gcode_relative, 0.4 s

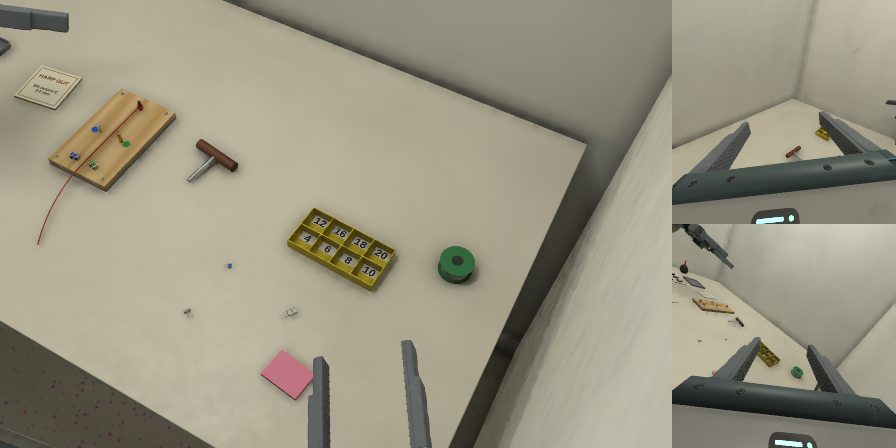R 687 -223 1003, 42 90 -10, 86 -37 35, 87. L 539 407 1070, 92 -32 -23, -25 -93 27, 128. Camera 503 -480 1702, 28 51 -82, 90 -44 3

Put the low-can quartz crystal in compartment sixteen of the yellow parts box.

T1 G91 G1 X-40.3 Y69.5 Z-26.1 A-6.9 B8.3 C6.6 S44.5
T2 G91 G1 X-0.2 Y-0.5 Z0.3
